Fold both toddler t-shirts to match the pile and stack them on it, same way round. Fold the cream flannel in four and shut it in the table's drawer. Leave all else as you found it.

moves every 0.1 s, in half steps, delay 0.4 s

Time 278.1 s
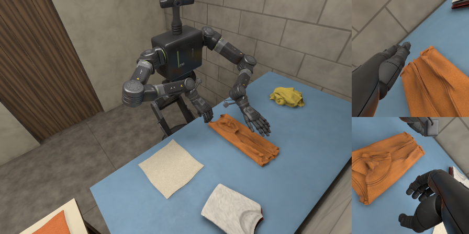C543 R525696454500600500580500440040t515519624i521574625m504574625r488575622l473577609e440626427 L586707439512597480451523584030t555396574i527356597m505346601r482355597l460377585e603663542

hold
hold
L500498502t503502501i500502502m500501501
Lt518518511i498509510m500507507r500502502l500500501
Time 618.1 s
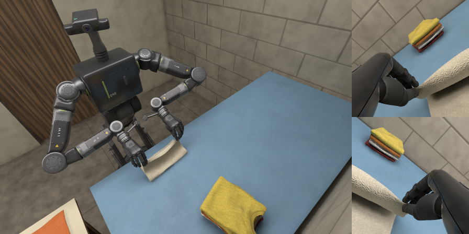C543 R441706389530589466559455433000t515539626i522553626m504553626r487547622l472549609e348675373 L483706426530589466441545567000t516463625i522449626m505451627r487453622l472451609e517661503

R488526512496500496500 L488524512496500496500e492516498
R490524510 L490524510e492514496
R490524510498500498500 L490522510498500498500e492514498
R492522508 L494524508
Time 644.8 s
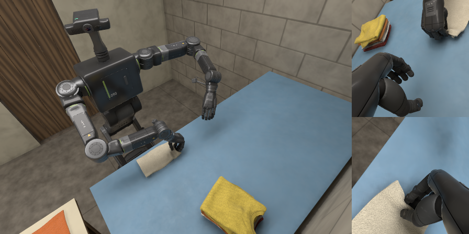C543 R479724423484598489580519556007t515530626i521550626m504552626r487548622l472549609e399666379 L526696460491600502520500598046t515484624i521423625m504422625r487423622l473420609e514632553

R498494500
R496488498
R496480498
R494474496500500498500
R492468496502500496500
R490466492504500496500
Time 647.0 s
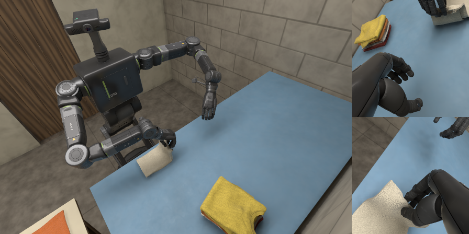C543 R471708418496600497582505558005t515532625i522552626m503552626r487548622l472549609e384662369 L526696460491600502520500598046t515484624i521423625m504422625r487423622l473420609e514632553

R496500498
hold
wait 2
R494490498502500498500
R488484494502500496500
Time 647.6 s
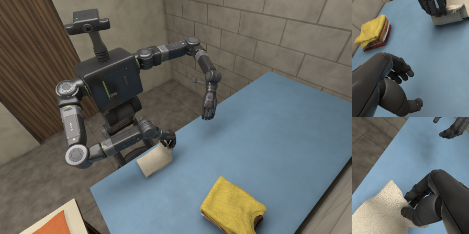C543 R471708417496600497582505557005t515532625i522552626m503552626r487547622l472549609e384662369 L526696460491600502520500598046t515484624i521423625m504422625r487423622l473420609e514632553

R484482491504500494500
R480484487506500492500
R475484483508500490500
R473484481508500490500
R471484481508500490500
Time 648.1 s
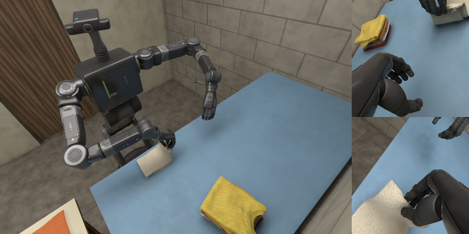C543 R469706417498600498582503558005t515532625i522552626m503552626r487548622l472549609e381662368 L526696460491600502520500598046t515484624i521423625m504422625r487423622l473420609e514632553

R469486479510500488500
R465488477510500486500
R463490475510500486500
R461492473510500486500
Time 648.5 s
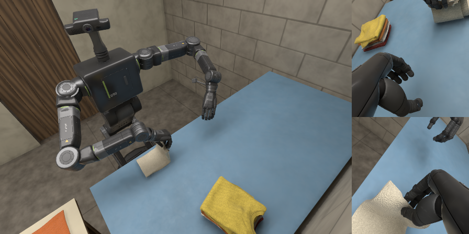C543 R465703414504600503582495558005t515532625i522552626m503552626r487548622l472549609e372662366 L526696460491600502520500598046t515484624i521423625m504422625r487423622l473420609e514632553

R461494473512500486500
R461500471512500486500e430496500
R461502473511500484500
R461506473511500484500
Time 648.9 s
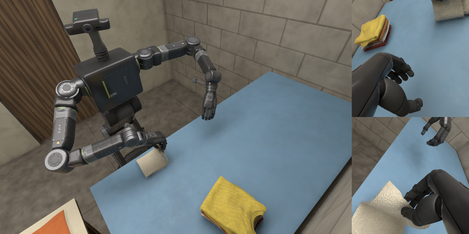C543 R459701409513599509581484557004t516533625i522552626m503552626r487547622l472549609e359663365 L526696460491600502520500598046t515484624i521423625m504422625r487423622l473420609e514632553

R463508473512500486500
R465514473510500488500
R467516477510500488500
R469520479508500488500
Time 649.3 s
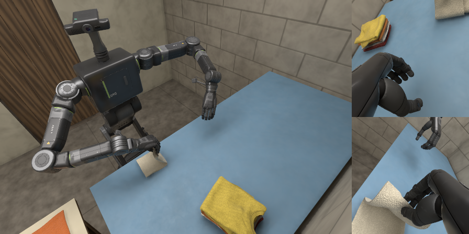C543 R452701404524596516578471555004t516533625i522553626m503552626r487547622l472549609e346662366 L526696460491600502520500598046t515484624i521423625m504422625r487423622l473420609e514632553

R473520481508500490500
R475524483508500492500
R480524487506500492500
R482526489506500492500
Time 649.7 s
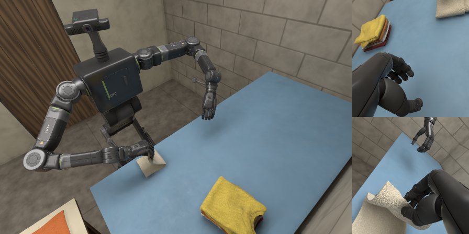C543 R446704400532592523575460553004t516533625i522553626m503552626r487547622l472549609e336664370 L526696460491600502520500598046t515484624i521423625m504422625r487423622l473420609e514632553

R486524490504500494500
R488526492
R492522494502500498500
R494522496502500498500
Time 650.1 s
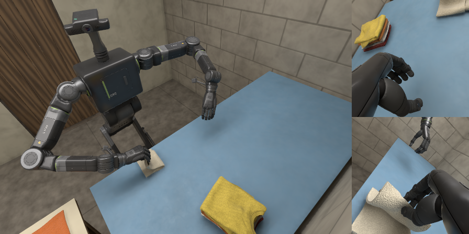C543 R442708397538589526572454551004t516534625i522553626m503552626r487547622l472549609e331667373 L526696460491600502520500598046t515484624i521423625m504422625r487423622l473420609e514632553

R496520496
R498518498
R500514498
R500508500
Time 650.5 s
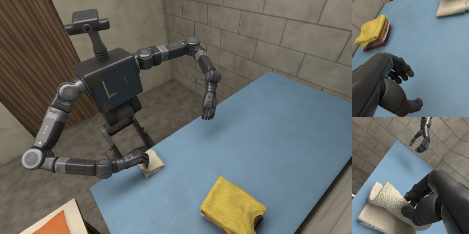C543 R440713396540587528571451550004t516534625i522553626m503552626r487547622l472549609e329670375 L526696460491600502520500598046t515484624i521423625m504422625r487423622l473420609e514632553

hold
hold
hold
hold
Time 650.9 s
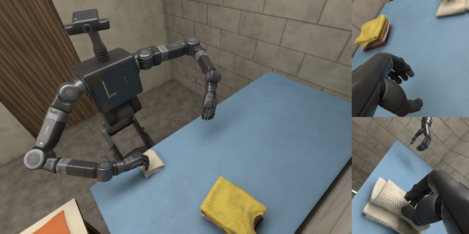C543 R439717395541587528571450550004t516534625i522553626m503552626r487547622l472549609e330671376 L526696460491600502520500598046t515484624i521423625m504422625r487423622l473420609e514632553

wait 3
R500500500498500502500t501517495i498488496m501497498r500503501l499503501
R500500500496500504500t500502498i499504500m500509499r499512502l497513502
R500498498494500506500t499486500i499520500m500522501r499528502l498525501
R500498498494500510500t499480500i499524499m500524500r499527499l501525500e508480484
R498500500492500512500t500480500i499522498m501517499r501519499l502517499
R498500500492500512500t500490500i499511499m501509499r502509498l501509499
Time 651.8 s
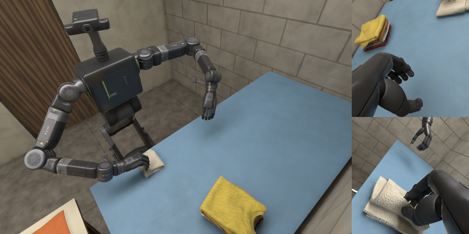C543 R439717396540588528572452550004t516534625i522554627m504552626r487549622l472550610e330671376 L526696460491600502520500598046t515484624i521423625m504422625r487423622l473420609e514632553

R498500500492500512500t500497500i500503500l501506499
R500498500492500510500
R500498500492500508500t500501500i500499500
R498500498494500506500
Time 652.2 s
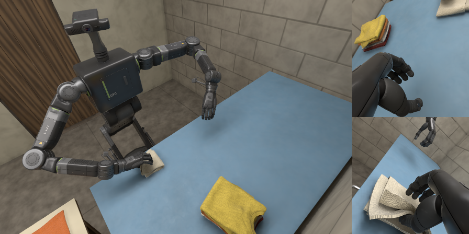C543 R439717395534591523575459553048t515515624i521578625m504577625r487578622l471577610e332667373 L526696460491600502520500598046t515484624i521423625m504422625r487423622l473420609e514632553

hold
R498498498500500502500
hold
hold
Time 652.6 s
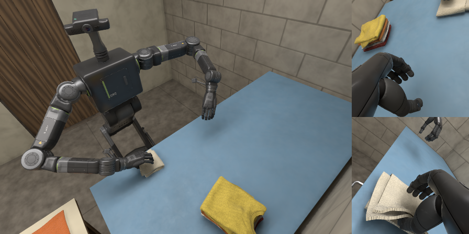C543 R439718395527594519577467554050t515514624i521579626m504579626r488580621l472582610e333665371 L526696460491600502520500598046t515484624i521423625m504422625r487423622l473420609e514632553

hold
R496500498498500502500
R492500496
R488500492496500504500
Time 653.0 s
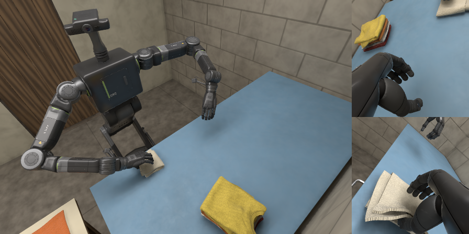C543 R439718395526595518578468554050t515514624i521579626m504579626r488580621l472582610e333665371 L526696460491600502520500598046t515484624i521423625m504422625r487423622l473420609e514632553

R486500490496500504500
R484500489496500506500
R484500489496500506500
R486500490496500506500
R490498492
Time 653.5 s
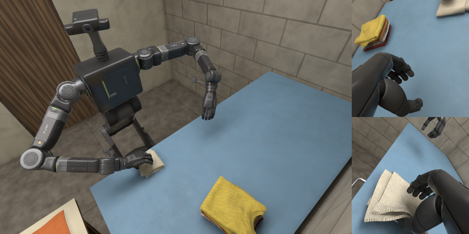C543 R437718394524596517578471555050t515514624i521579626m504579626r488580621l472582610e333664371 L526696460491600502520500598046t515484624i521423625m504422625r487423622l473420609e514632553

R494498494498500502500
hold
hold
hold
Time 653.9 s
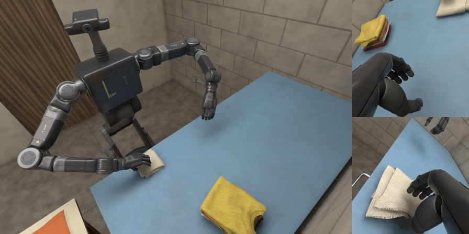C543 R434718392520597514579475556050t515514624i521579626m504579626r488580621l472582610e331662370 L526696460491600502520500598046t515484624i521423625m504422625r487423622l473420609e514632553

R494500496504500494500t500505500i500495500m500495500r500495500l500496500
R490502492510500488500
R488502486513500482500t500505500i500494500m500494500r500495500l500496500
R490502486515500480500t500501500i500499500m500499500r500495500l500495500
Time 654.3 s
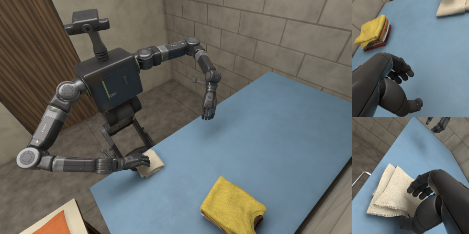C543 R434718391520597513580476556050t515514624i521579626m504579626r488580621l472582610e331662370 L526696460491600502520500598046t515484624i521423625m504422625r487423622l473420609e514632553

R490504488517500477500t500505499i500496499m500498499r500493500l500492500
R494504490517500475500t500501500i500499500m500498500r500499500l500499500
R498504494517500473500t500503500i500497500m500498500r500497500l500497500
R502502496515500476500t500508499i500495500m500497500r500496500l500496500e497528520
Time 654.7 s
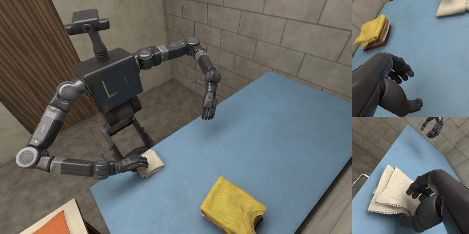C543 R432718390530593521576464554039t515519624i521573626m504574626r488574621l472577610e327664373 L526696460491600502520500598046t515484624i521423625m504422625r487423622l473420609e514632553

R504502500513500482500t500501500i500501500m499500500r500501500l500501500
R506502500512500486500t500498500
R504502502508500492500m500501500
hold
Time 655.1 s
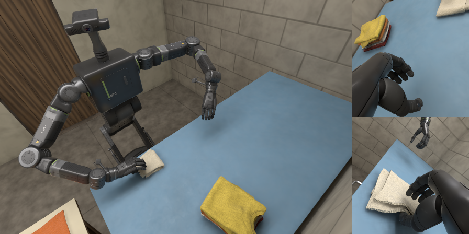C543 R432719389546583532568444548030t515525624i521569625m504571625r488568621l472570610e325670378 L526696460491600502520500598046t515484624i521423625m504422625r487423622l473420609e514632553

hold
hold
hold
R502500502
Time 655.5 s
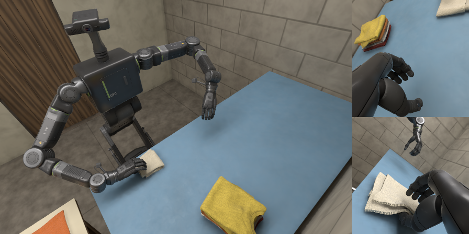C543 R433719389550579535565438545036t515522624i521572625m504572625r488572622l472574610e326673380 L526696460491600502520500598046t515484624i521423625m504422625r487423622l473420609e514632553

R504500504500500498500
R506498508
R506498508
R508500508
R508500506502500498500
R508500504
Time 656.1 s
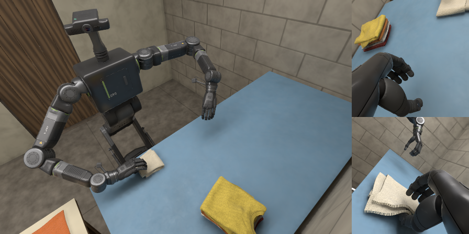C543 R434719390551578535564438545036t515522624i521572625m504572625r488572622l472574610e326674380 L526696460491600502520500598046t515484624i521423625m504422625r487423622l473420609e514632553

R506498504
hold
hold
hold
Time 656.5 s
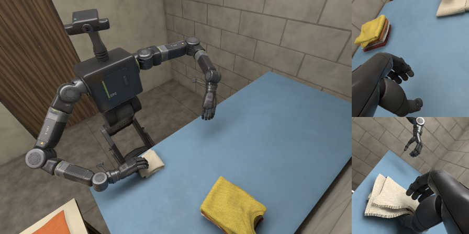C543 R436719391552578536564437545036t515522624i521572625m504572625r488572622l472574610e327675380 L526696460491600502520500598046t515484624i521423625m504422625r487423622l473420609e514632553

Rt500502500i500497500m500497500r500497500l501498500
Rt500505500i500495500m500495500r500495500l501496500
Ri500495500m500495500l500496500
Rt500504500i500495500m500495500r500495500l500496500
Rt500503500i500495500m500495500r500495500l500495500
Rt500503500i500494500m500495500r500495500l500495500
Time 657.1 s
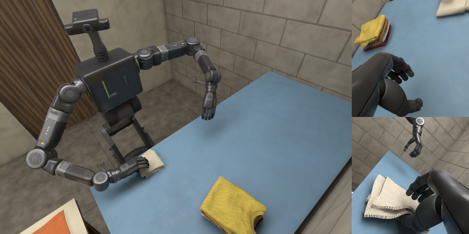C543 R436719392552578536564437545033t515522624i521571625m504570625r488571622l472573610e327675380 L526696460491600502520500598046t515484624i521423625m504422625r487423622l473420609e514632553

Rt500504500i500494500m500495500r500495500l500494500
Rt500504500i500494500m500495500r500495500l500494500
Rt500504500i500494500m500495500r500495500l500494500
Rt500504500i500494500m500495500r500495500l500494500
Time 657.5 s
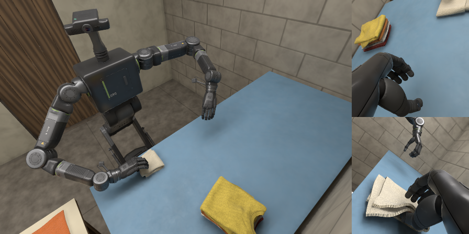C543 R436719392552578536564437545022t515527624i521564626m504564625r488564622l472567610e327675380 L526696460491600502520500598046t515484624i521423625m504422625r487423622l473420609e514632553

Rt500504500i500494500m500495500r500495500l500494500
Rt500504500i500493499m500495500r500495500l500494499
Rt500505500i500493499m500495500r500495500l500494499
Rt500506500i500493499m500494500r500495500l500494500
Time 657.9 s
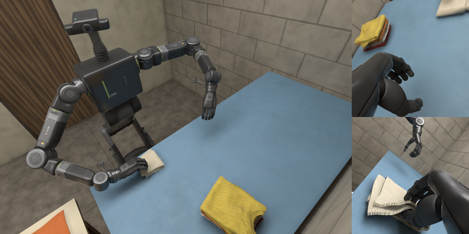C543 R436719392552578536564437545011t515532624i521557626m504558625r488558622l472560610e327675380 L526696460491600502520500598046t515484624i521423625m504422625r487423622l473420609e514632553

Rt500507499m500494499r500495500
Rm500498499r500496500
Rt501515496i499491497m500496498
Rt501521493i499488496m500494497
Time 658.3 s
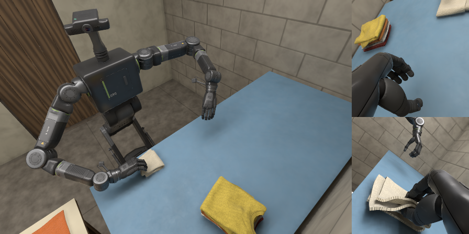C543 R436719392552578536564437545004t515534625i521553626m504552626r488552622l472552609e327675380 L526696460491600502520500598046t515484624i521423625m504422625r487423622l473420609e514632553

Rt502522493
Ri498488495
Rm501494497
hold
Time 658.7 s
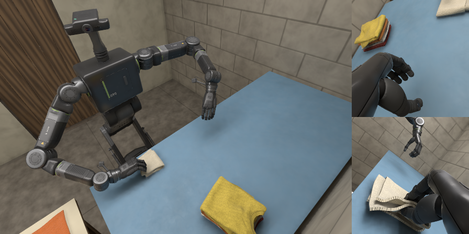C543 R436719392552578536564437545000t515535625i522552626m503550626r488547622l472549610e327675380 L526696460491600502520500598046t515484624i521423625m504422625r487423622l473420609e514632553

Rt502520493i499487495
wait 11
R502494502498500502500
R504488502
R506482504496500504500
R508480506496500504500
R510478508496500506500
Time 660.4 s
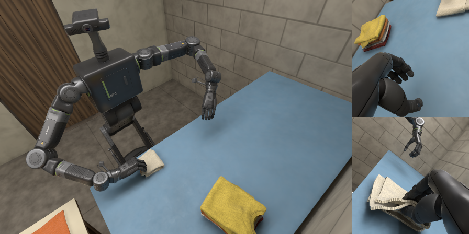C543 R436719392552578536564437545000t515535625i523551626m504550626r488547622l472549610e327675380 L526696460491600502520500598046t515484624i521423625m504422625r487423622l473420609e514632553

R510478508496500506500
R512476508496500506500
R514474510494500506500
R516474511494500508500
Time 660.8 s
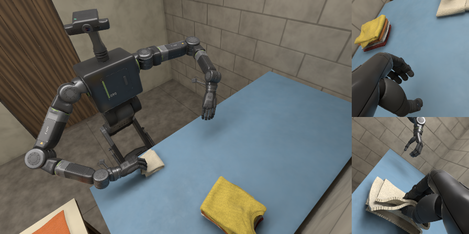C543 R438716393549580534565440546000t515535625i523551626m504550626r488547622l472549610e328672378 L526696460491600502520500598046t515484624i521423625m504422625r487423622l473420609e514632553

R518476513494498508500
R520476513494500510500e521474475
R522476515492500510500
R523476517490500510500
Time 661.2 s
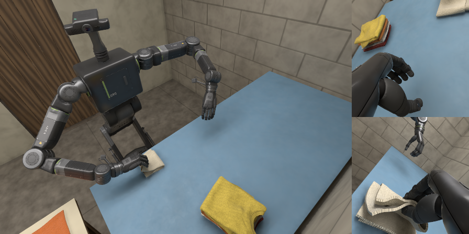C543 R441711394546583531568445548000t515535625i523551626m504550626r488547622l472549610e330669375 L526696460491600502520500598046t515484624i521423625m504422625r487423622l473420609e514632553

R525476519490500512500
R527476521492500512500
R529478521492500512500
R529484523490500512500
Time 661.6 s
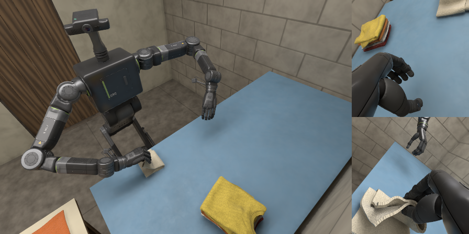C543 R445707397539588528572452551000t515535625i523551626m504550626r488547622l472549610e335665370 L526696460491600502520500598046t515484624i521423625m504422625r487423622l473420609e514632553

R529486523490500512500
R527490521490500512500
R527494521492500512500
R527496521492500512500
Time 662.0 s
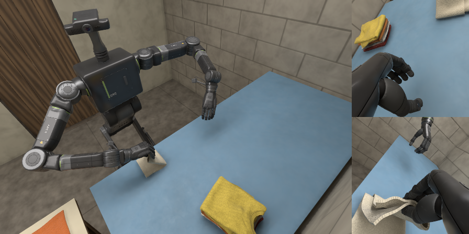C543 R450703401532592522575461553000t515535625i523551626m504550626r488547622l472549610e343661366 L526696460491600502520500598046t515484624i521423625m504422625r487423622l473420609e514632553

R525498521492500510500
R525498519490500510500
R523500517492500510500e548486495
R523500517492500510500e548488497
